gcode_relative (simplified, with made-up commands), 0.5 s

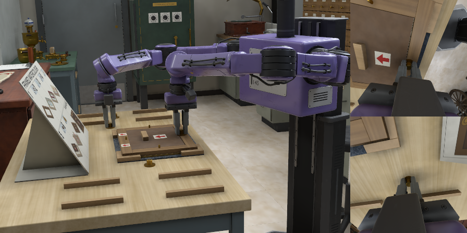R 605 -301 16, 0 0 -100, 95 -31 0, 14. L 477 -4 38, 1 0 -100, -95 31 -1, 15. Camera 1196 1277 463, -46 -85 -25, -87 49 -4

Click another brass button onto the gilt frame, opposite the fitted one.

T1 G91 G1 X0.3 Y0.3 Z6.1 A0.0 B0.0 C0.0 S0.2
T2 G91 G1 X0.6 Y1.4 Z8.3 A0.0 B0.2 C0.5 S30.4
